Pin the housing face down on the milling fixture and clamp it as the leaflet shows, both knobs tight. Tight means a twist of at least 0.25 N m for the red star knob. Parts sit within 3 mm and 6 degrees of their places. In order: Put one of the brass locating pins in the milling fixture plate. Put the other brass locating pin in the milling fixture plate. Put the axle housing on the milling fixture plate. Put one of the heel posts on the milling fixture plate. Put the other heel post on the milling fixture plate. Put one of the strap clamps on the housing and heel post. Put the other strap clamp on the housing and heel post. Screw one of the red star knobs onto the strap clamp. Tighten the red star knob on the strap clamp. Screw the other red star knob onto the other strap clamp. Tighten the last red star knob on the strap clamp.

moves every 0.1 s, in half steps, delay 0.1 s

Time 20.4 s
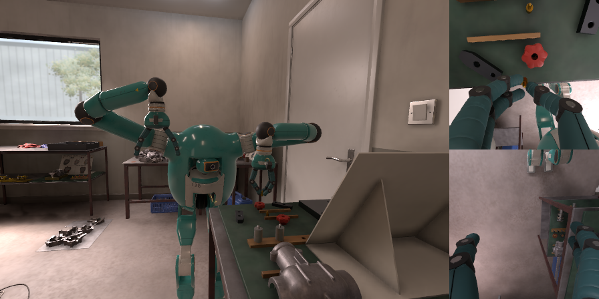C506 R437523450500600500599500517126t500425646i512574647m488574647e367487463 L539561454500600500400500492002t500511645i512490647m488494646e600504499

L601496500501448497500
L603498499499446498500
L603500499500446500500
L601502500502448499500
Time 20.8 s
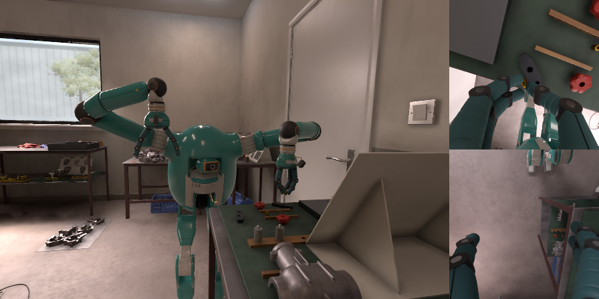C506 R437523450500600500599500517126t500425646i512574647m488574647e367488463 L562560454500600500412500453002t500511645i512490647m488494646e607502515

L603502499501446497500
L603504499499446498500
L605506498499446498500
L592510499499454498500
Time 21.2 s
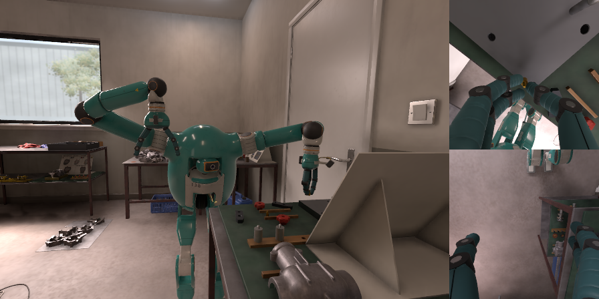C506 R437523450500600500599500517126t500425646i512574647m488574647e367487463 L585560454500600500438500421002t500511645i512490647m488494646e609501526

L571512499500464500500
L545510499500476500500
L520504501
hold
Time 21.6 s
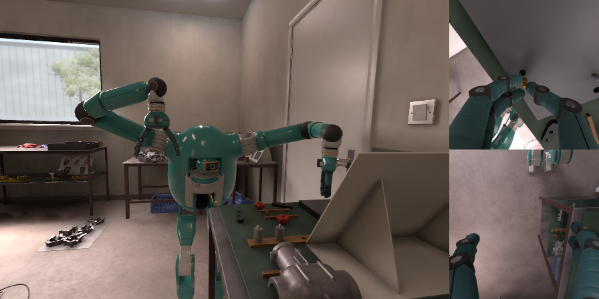C506 R437523450500600500599500517126t500425646i512574647m488574647e367487463 L601563454499600500463500407002t500511645i512490647m488494646e610501529

hold
hold
L502508499497500499500
L504516498496500500500
